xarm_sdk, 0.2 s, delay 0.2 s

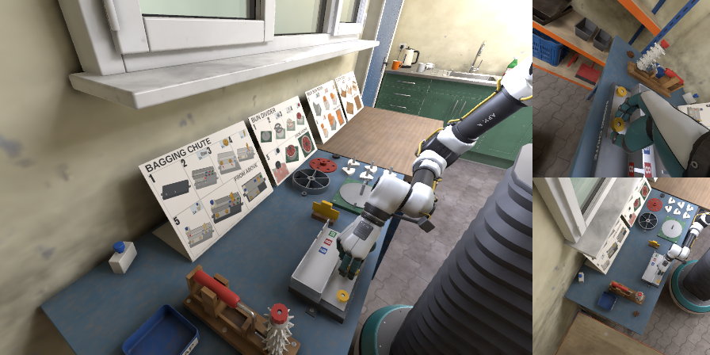R 347 -334 48, 0 0 -100, 100 -3 0, 27, tips 16 27 124, 24 69 125, 7 69 125, -10 43 56, -22 41 51. Base. Camera 798 -217 586, -59 -59 -55, -73 69 4
arm.set_servo_cartesian([347.4, -333.6, 48.0, -179.8, 0.1, 88.5])
arm.set_gripper_position(240)
arm.move_thumb(16.5, 27.2, 124.1)
arm.move_index(24.3, 69.1, 125.1)
arm.move_middle(6.5, 69.5, 124.7)
arm.move_ring(-10.0, 42.6, 55.8)
arm.move_little(-21.7, 41.3, 50.9)
base.move(0.0, 0.0, 0.0)

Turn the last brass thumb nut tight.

arm.set_servo_cartesian([347.5, -334.2, 48.0, -180.0, -0.1, 131.2])
arm.set_gripper_position(315)
arm.move_thumb(14.5, 21.2, 124.1)
arm.move_index(23.3, 71.1, 125.1)
arm.move_middle(6.2, 71.9, 124.7)
arm.move_ring(-9.9, 41.6, 62.6)
arm.move_little(-20.8, 39.3, 57.6)
